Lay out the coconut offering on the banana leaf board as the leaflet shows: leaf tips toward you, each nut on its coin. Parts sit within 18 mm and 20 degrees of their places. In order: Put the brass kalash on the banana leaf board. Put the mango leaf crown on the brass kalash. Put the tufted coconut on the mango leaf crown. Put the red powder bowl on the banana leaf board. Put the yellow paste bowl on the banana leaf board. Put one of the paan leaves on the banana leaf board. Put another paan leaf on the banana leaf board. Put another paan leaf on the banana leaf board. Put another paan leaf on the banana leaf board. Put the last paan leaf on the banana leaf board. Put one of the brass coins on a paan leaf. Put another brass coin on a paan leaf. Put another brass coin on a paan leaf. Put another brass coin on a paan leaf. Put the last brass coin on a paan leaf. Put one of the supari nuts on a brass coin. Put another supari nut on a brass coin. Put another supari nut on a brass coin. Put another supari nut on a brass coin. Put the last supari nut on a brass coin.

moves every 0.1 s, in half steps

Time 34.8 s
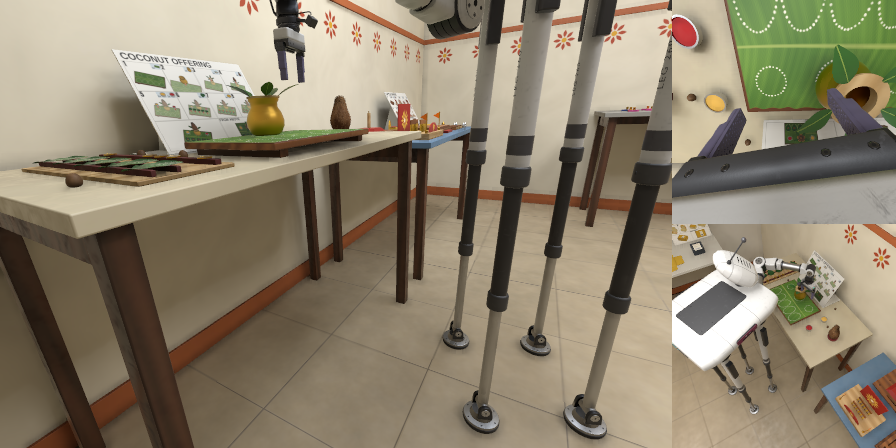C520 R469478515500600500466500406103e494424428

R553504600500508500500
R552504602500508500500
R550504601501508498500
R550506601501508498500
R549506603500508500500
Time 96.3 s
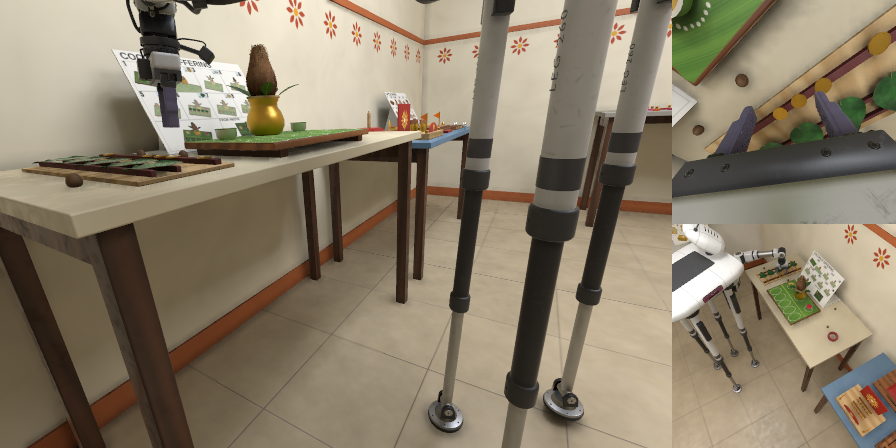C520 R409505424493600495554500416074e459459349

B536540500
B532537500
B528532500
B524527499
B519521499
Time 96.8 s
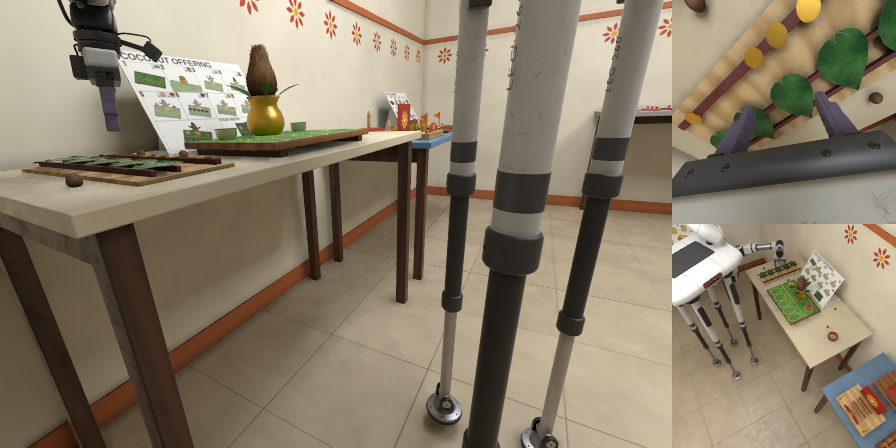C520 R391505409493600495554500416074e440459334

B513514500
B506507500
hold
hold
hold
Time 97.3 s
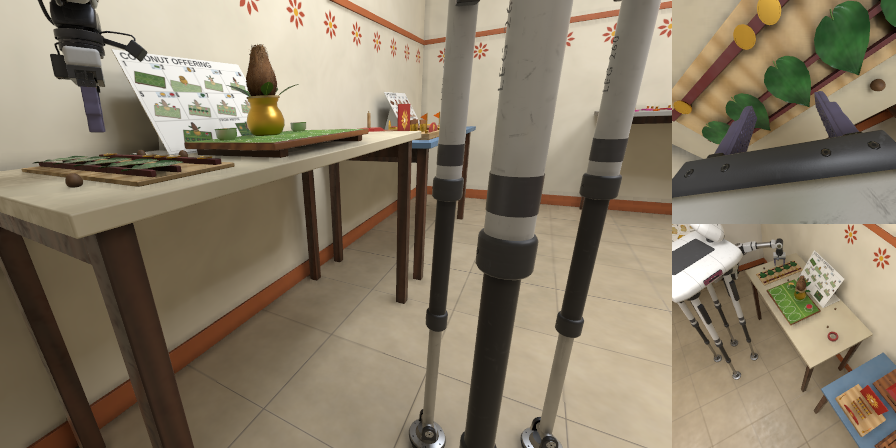C520 R387505406493600495554500416074e437459331

hold
R502504497501494498500e502494494
R504508493501486498500e504492491
R506514487502478497500e506488487
R508520484503472495500e508494484
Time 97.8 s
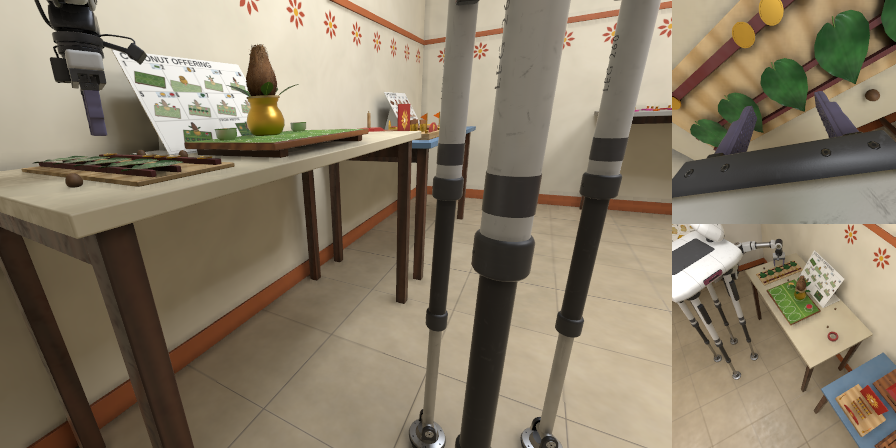C520 R388507404495600496563500422074e437457329

R509526482503466495500
R508528484503464495500
R507526490505466496500
R506526494505470496500
R504522498504478498500
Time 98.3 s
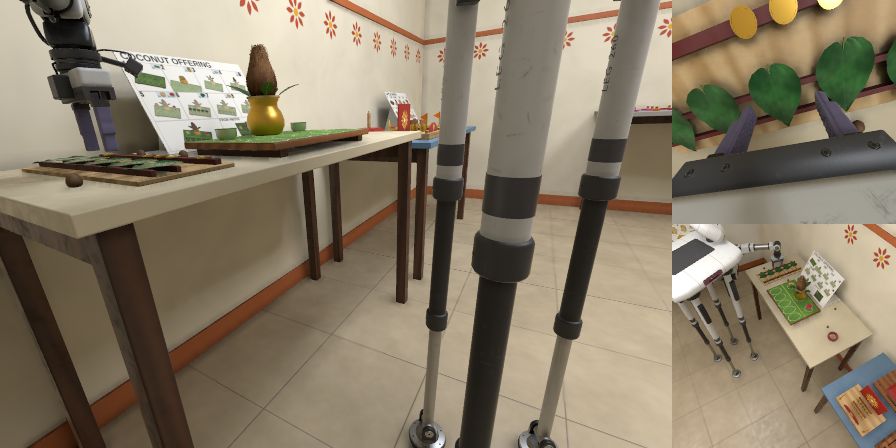C520 R390513401500600499583500444074e439461326

R501518498503484499500
R500510500
R500504500
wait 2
Re497488501
Re496458495
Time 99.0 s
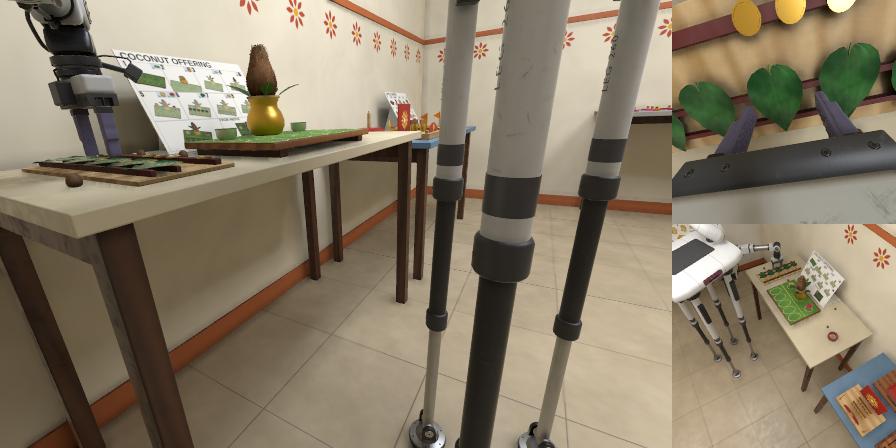C520 R390515401500600500585500448074e440462326

Re494436498
R500500500e493424500
R501500503
hold
R501498503501500498500
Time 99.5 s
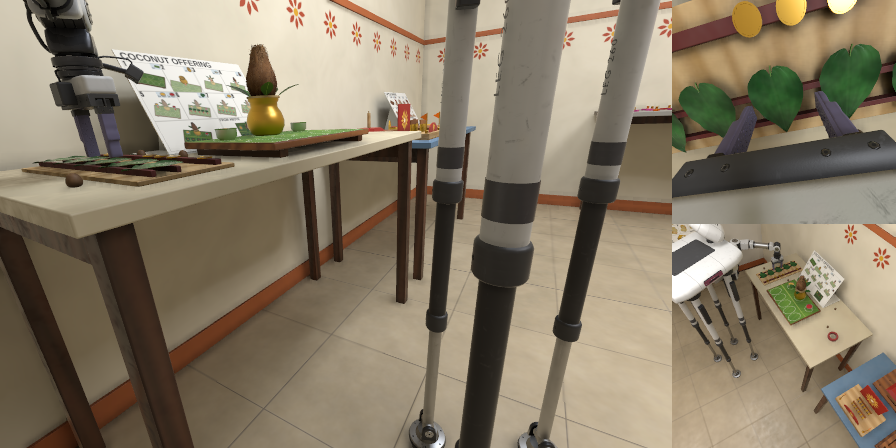C520 R390515401500600500585500448074e439450325

hold
R500500500
hold
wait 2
R493508500
R487516501500498500500
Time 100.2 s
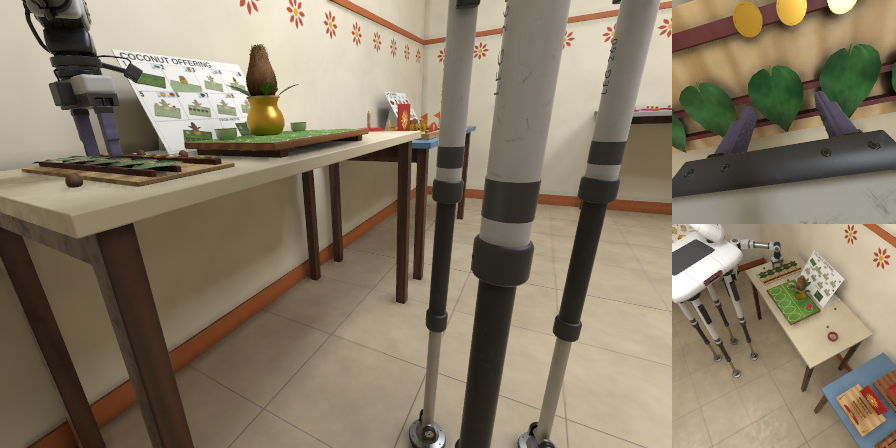C520 R389516401500600500585500448074e439450326

R490518501
R494516501
R497510501
hold
hold
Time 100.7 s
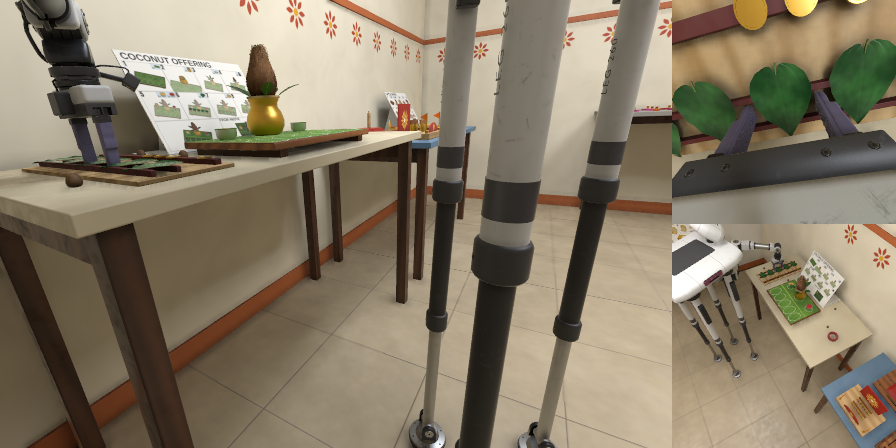C520 R388519401500600500586500449074e438452327

R500500500500500500487
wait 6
R500500500500500500497
R500500500500500500497
R500502500500500500497
R500500500500500500497
R500500500500500500497
R500496500
R502490501
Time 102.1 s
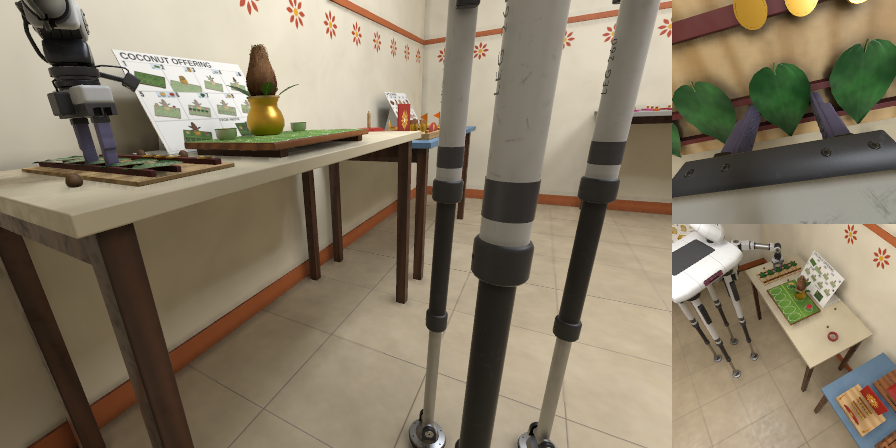C520 R388519401500600500586500449063e438452327

R511478505500494500500
R524468511500488500500
R552464527499478502500
R580466542499470502500
R601474551500466500500
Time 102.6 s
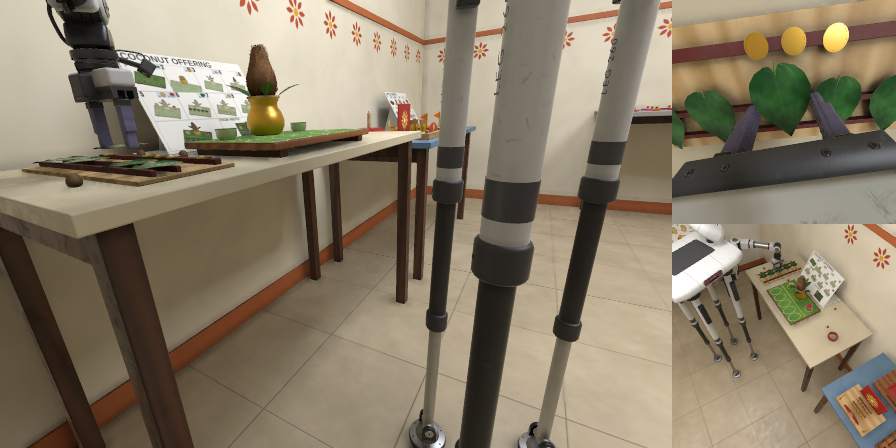C520 R398512407499600500592500461063e439447326

R604480553500464500500
R606488554500464500500
R605490556500464500500
R608492555501464498500
R606492554501464498500e481502540
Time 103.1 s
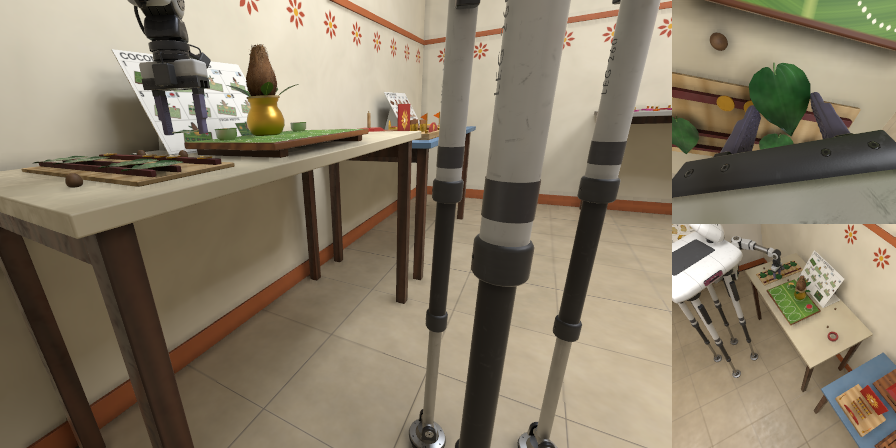C520 R425508420499600500600501492063e436444331

R605494556500464500500
R605494558500464500500
R605494558500464500500
R604492560501464498500
R600492562501464498500
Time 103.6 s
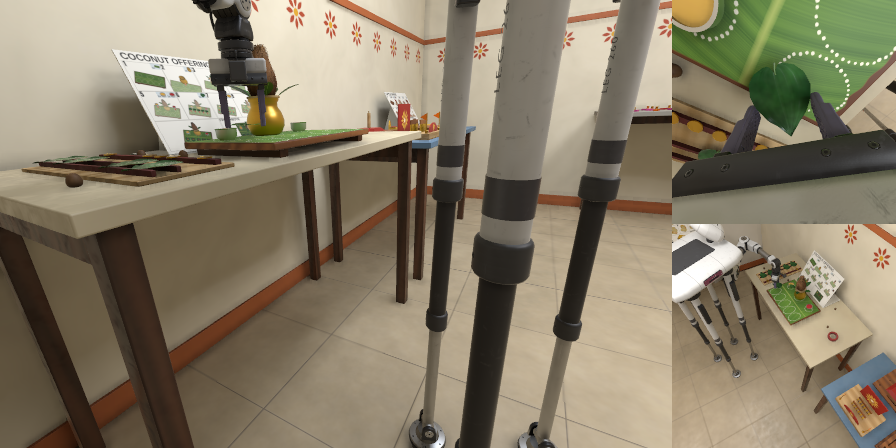C520 R452507435499600500597501524063e430443347

R598494566501462498500
R598494570500462500500
R595494573500464500500
R589494579500464500500
R582494586501464498500
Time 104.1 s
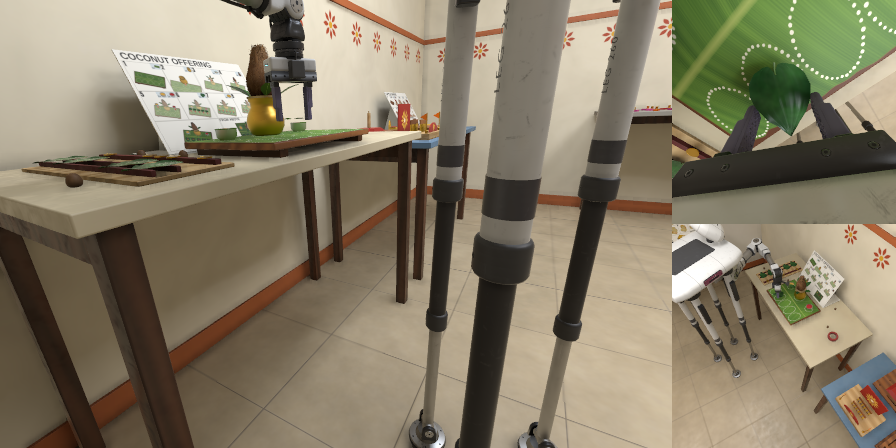C520 R477505453500600500585501553063e427440378

R569494594501464498500
R558496601500464500500
R547502606500464500500e538508617
R539510608500466500500
R528528591500470500500
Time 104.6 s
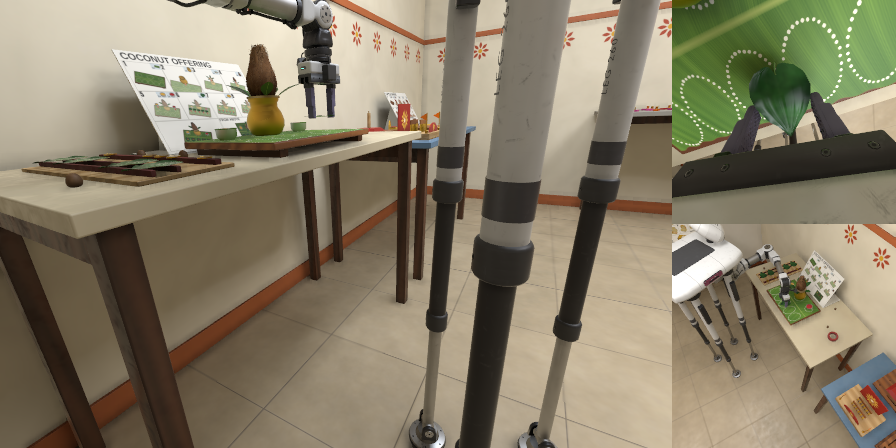C520 R491505479500600499564501577063e435441409

R520542567500474500500
R510546536503482499500
R503538514503492499500
R499524502
R500510500500500500511
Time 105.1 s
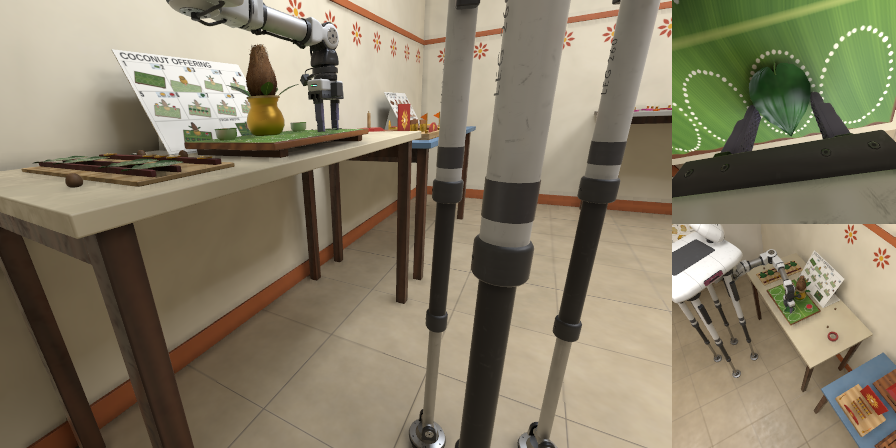C520 R494514488500600500553500585063e439445417

R498504499
hold
hold
hold
hold
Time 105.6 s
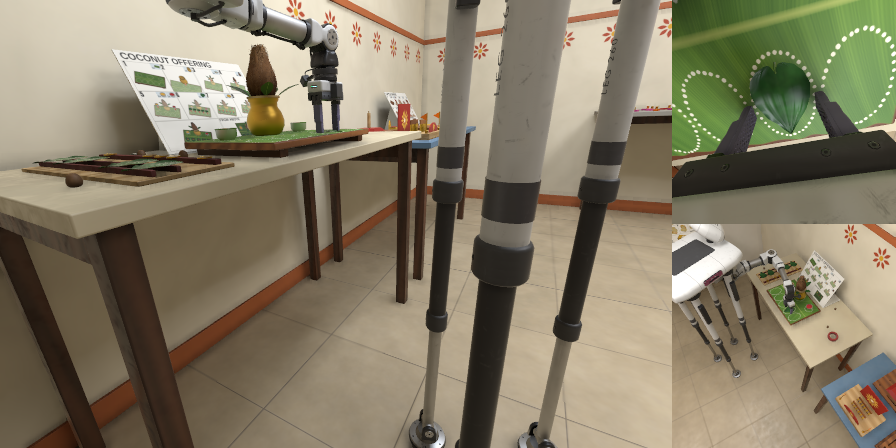C520 R494514488500600500553500585074e439446417

hold
hold
R494484491500506500500
R486468478502512501500
R469462453503522502500
R452472427502530504500
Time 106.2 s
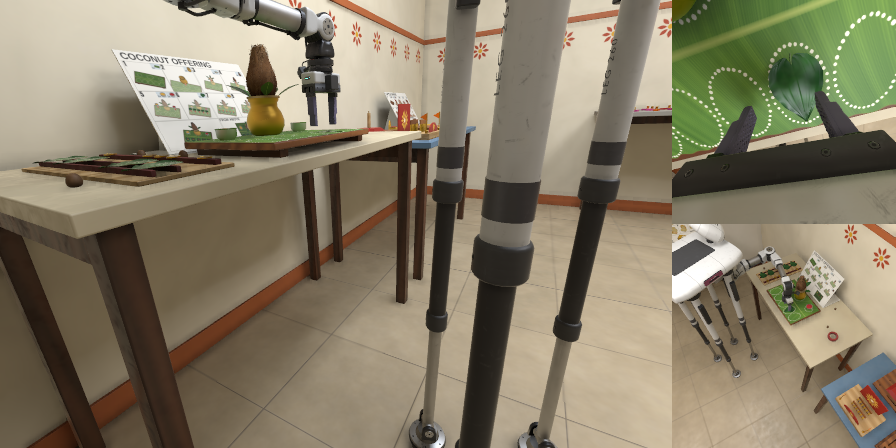C520 R490509482499600501562499578074e436443412

R442484411501536503500
R440492407502538501500
R440496407503538502500
R441500405503538502500
R441502405503538502500
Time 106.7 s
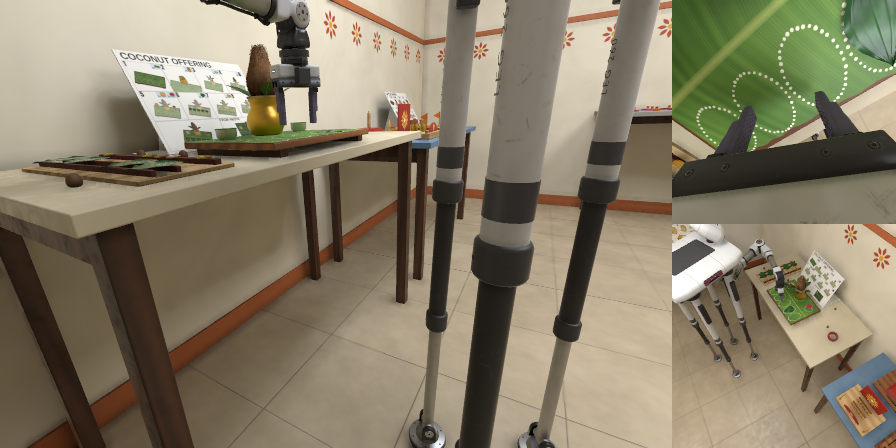C520 R474508458498600505585499553074e428440382

R440504407502538501500
R440504407502538501500
R441504405503536502500
R441504405503536502500
R441504405502538501500
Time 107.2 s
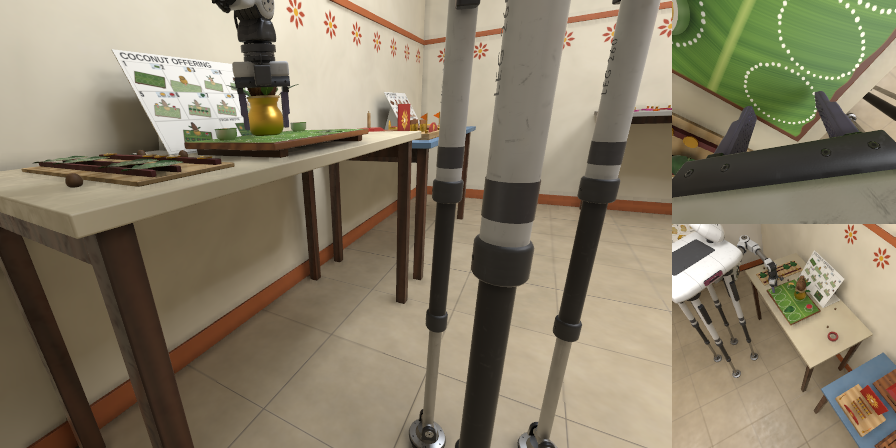C520 R461508436498600508596500526074e430440346

R441506405502538501500
R441506405502538501500
R441504405504538501500
R442504406503538499500
R442504406503538499500
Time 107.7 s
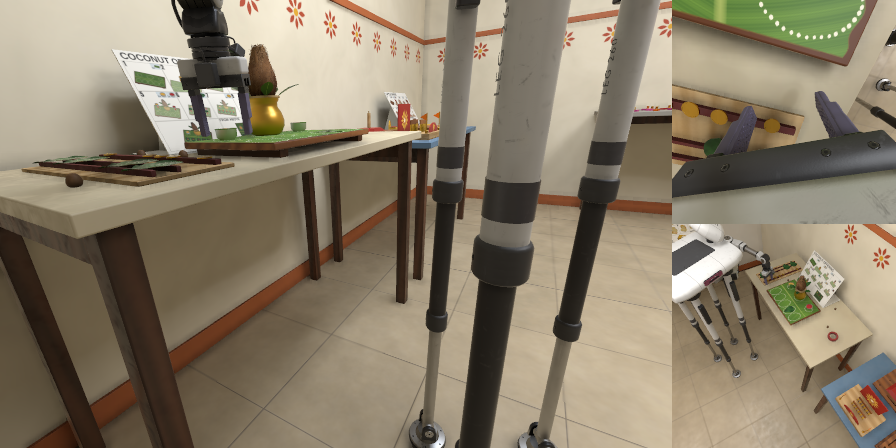C520 R444510409502599511599500490074e447442315

R442504406503538499500
R441506405503538499500
R442510406503538499500
R446514411503538499500
R452518417503534499500
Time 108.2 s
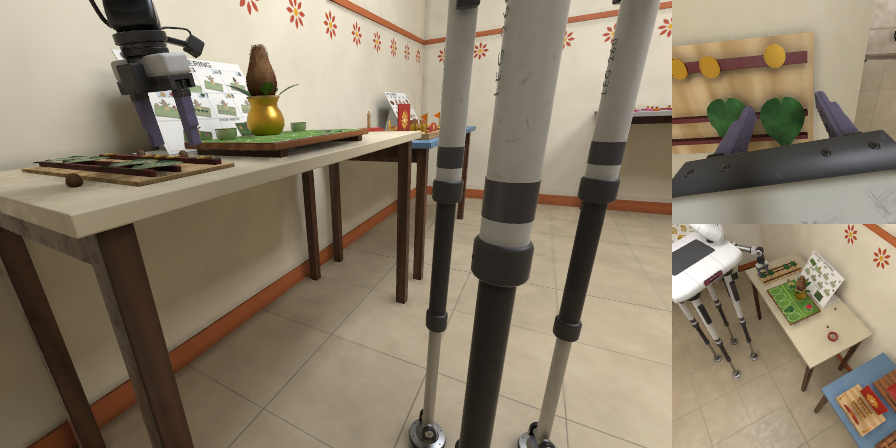C520 R430512385506599514591500458074e465445297

R463522437501526498500
R475524459501518498500
R488516482500510500500
hold
R500502500
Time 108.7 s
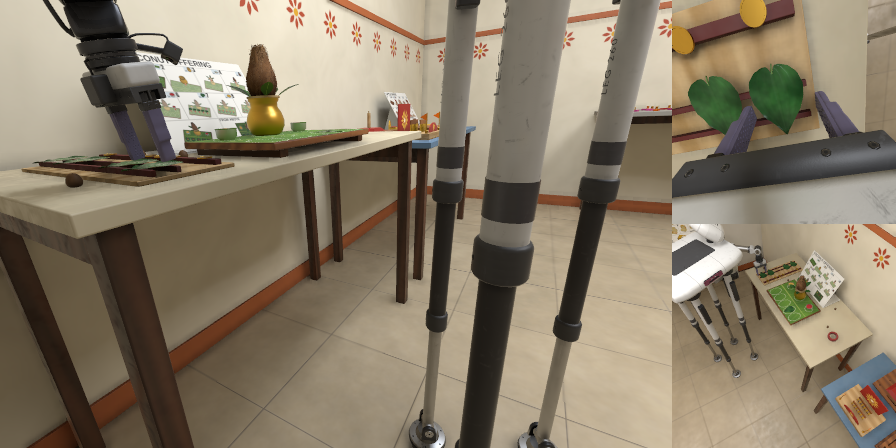C520 R425516378508599513585500448074e469448294

hold
hold
hold
R497508505
R494516508
R497520508
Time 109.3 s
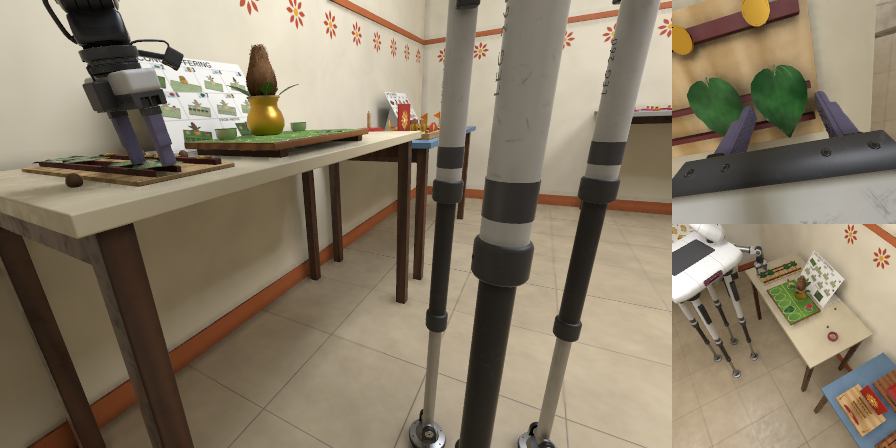C520 R424518379508599513586500448074e468449295

R499516504
hold
R500504500
hold
R500502500500498500488
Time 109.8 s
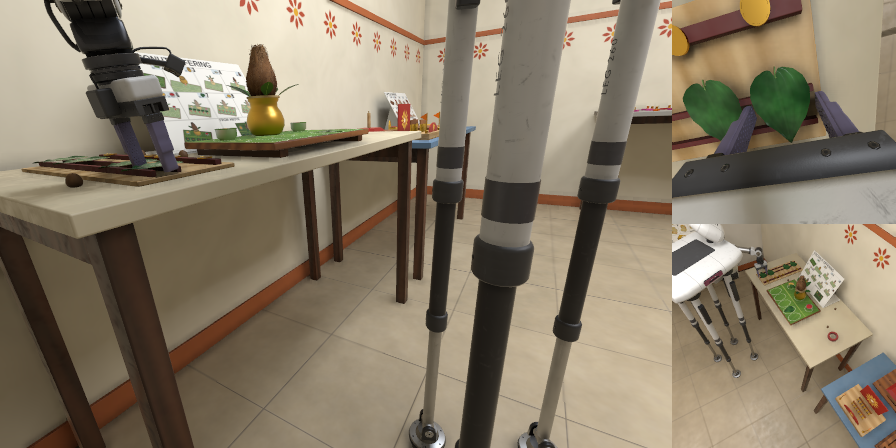C520 R424520379508599513586500448074e468450295

hold
R500500500500500500500
R500500500
hold
R500500500500500500495
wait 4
R500496500
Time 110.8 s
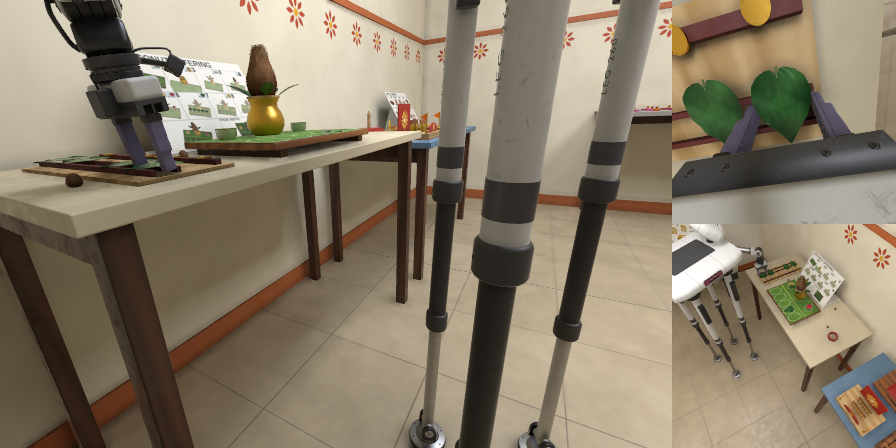C520 R424520379508599513586500449065e468450295

R500490500
R504478505500494500500
R510470514500486500500
R529466536500476500500
R545468559500468500500
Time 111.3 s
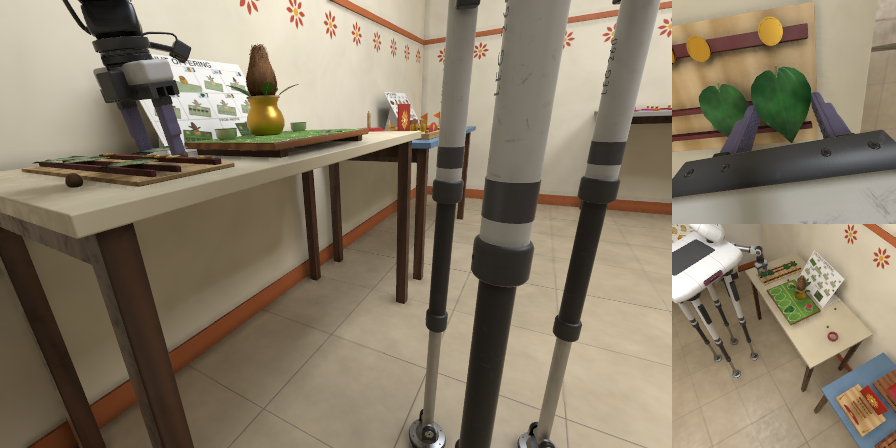C520 R428514384506599514591500460065e467447296

R558476572500464500500
R560484576500462500500
R561490577500460500500
R560494579500460500500
R559494580502460501500
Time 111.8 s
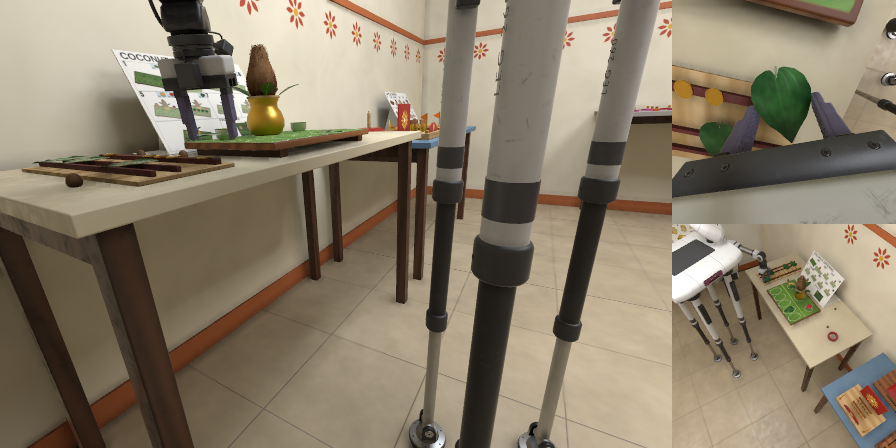C520 R444510404501599515600500493065e456443304

R559496580503460499500e436500570
R559496580501460498500e431500581
R558496582501460498500e429500595
R554494584502460501500e431496610
R553496586502460501500
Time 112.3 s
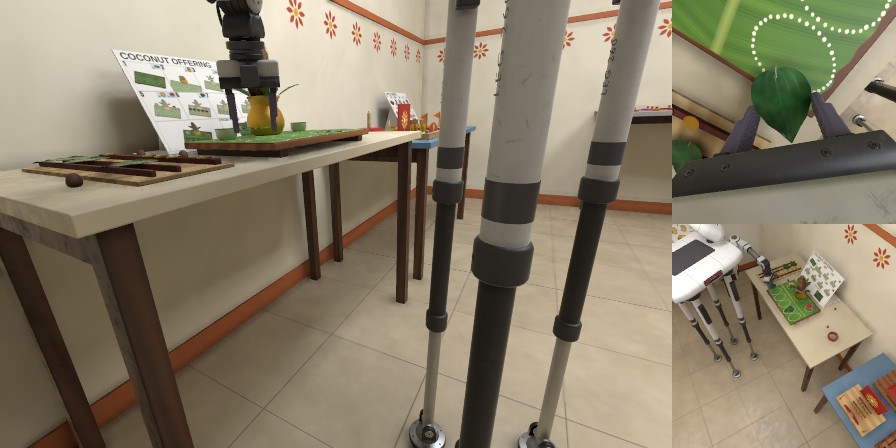C520 R458509425495599515596500527065e439442326

R550496584500460500500
R549496585501460498500
R548494587501460498500
R547496589500460500500
R545498588500460500500
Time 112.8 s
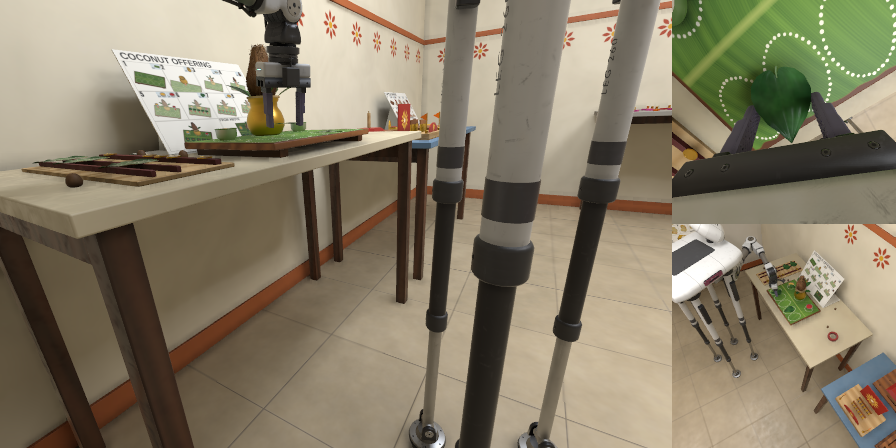C520 R471508447491599512581500559065e427440361

R544498589500460500500
R542502588500460500500
R540506584500462500500
R533514573502466501500
R525520560502472501500
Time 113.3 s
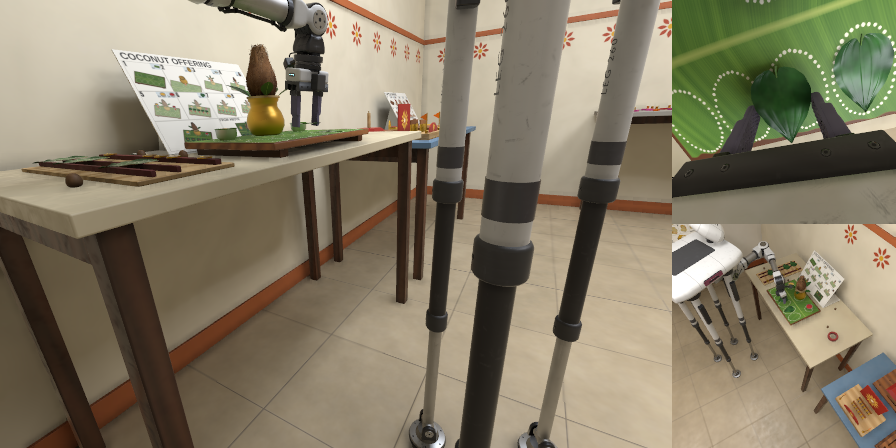C520 R480510468487599509557500582065e429441392

R514526536500482500500
R503528517
R499520504
R499508502503500499510
R500502500502500501509
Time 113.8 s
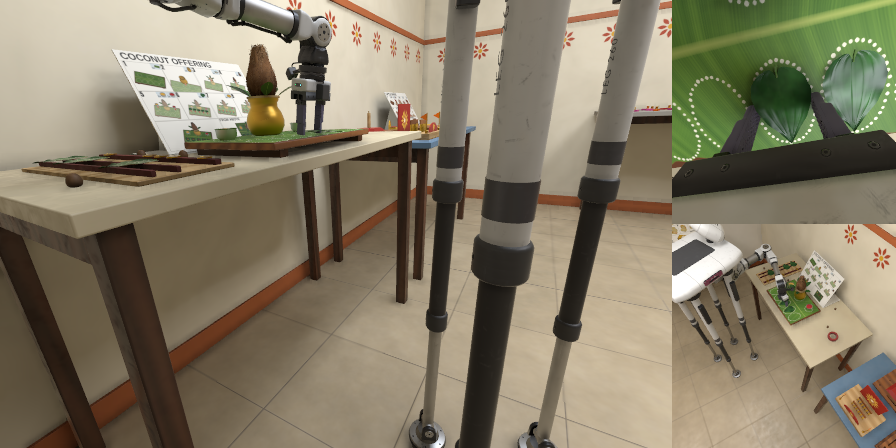C520 R481514472487599508553500585065e431444399

R500502500500500500500
hold
hold
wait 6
R494484491500506500500e496498485
R486468478498514499500
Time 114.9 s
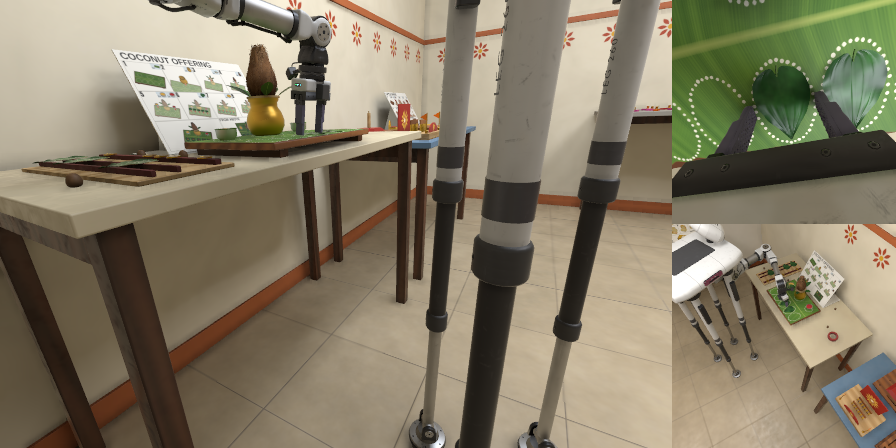C520 R481513471487599508554500584074e431444398

R468466457498526499500
R449476439497534498500
R435488428498540496500
R432494426498542496500
R432500426497542498500
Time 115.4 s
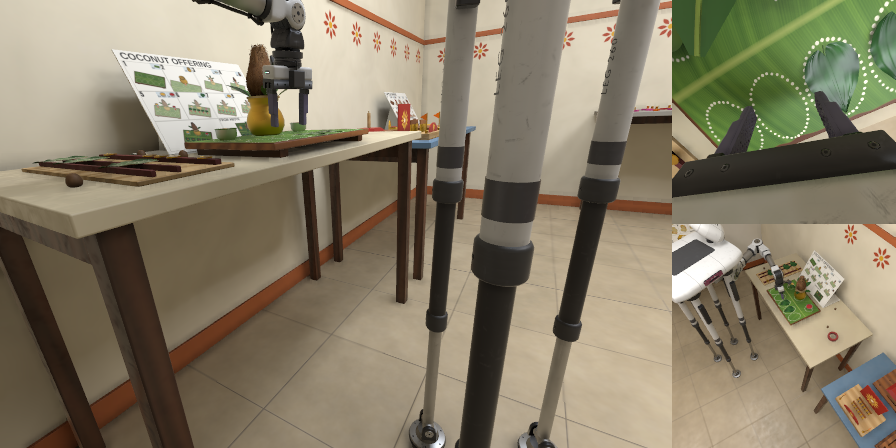C520 R468508456492599510576500565074e427441373

R432504426497540498500
R430506424497540498500
R430506424496540499500
R430506424494542498500
R432508426494542498500
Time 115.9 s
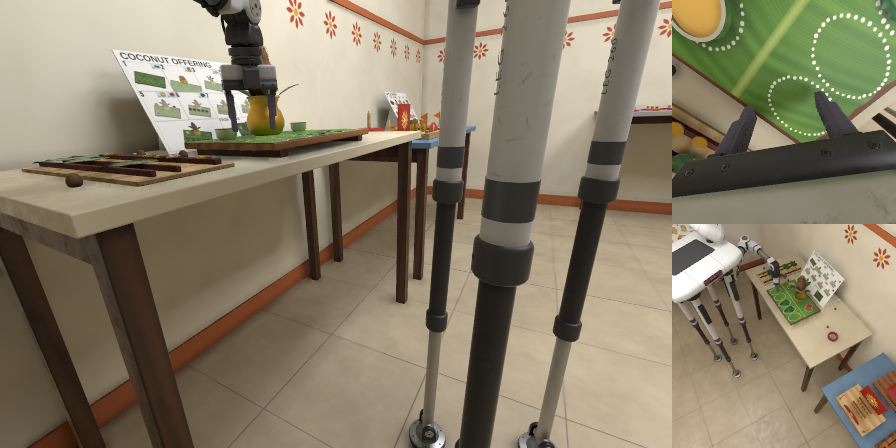C520 R451509437497600509594500534074e431442345

R429508426496542499500e532512413
R429508426496542499500
R430506424496542499500
R430506424496540499500
R430506424496540499500
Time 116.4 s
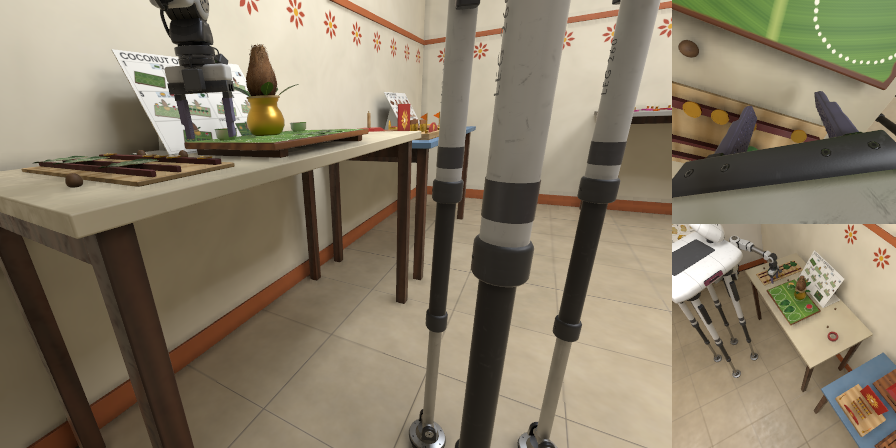C520 R433511418501600506600500498074e440444325

R429508426494542501500
R429508426496542502500
R429508426496542502500
R432510428496540502500
R438512434496536502500
